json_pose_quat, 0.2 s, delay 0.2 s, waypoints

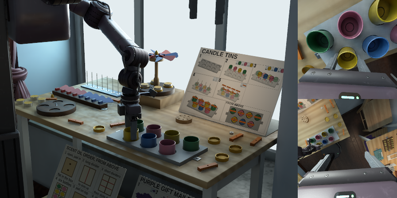R 393 -473 495, 0 0 -100, 0 -100 0, 110. L 333 -121 35, 0 0 -100, -17 -99 0, 55. Base. Camera -346 -1497 665, 46 83 -31, 88 -48 0
{"right": {"position": [0.393, -0.473, 0.495], "rotation": [0.001, -1.000, 0.000, 0.001], "gripper": 0.110}, "left": {"position": [0.333, -0.121, 0.035], "rotation": [0.001, -0.996, 0.085, 0.000], "gripper": 0.055}, "base": [0.000, 0.000, 0.000]}

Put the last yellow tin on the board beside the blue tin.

{"right": {"position": [0.393, -0.472, 0.495]}, "left": {"position": [0.333, -0.121, 0.033], "rotation": [0.002, -0.996, 0.090, 0.000], "gripper": 0.074}}
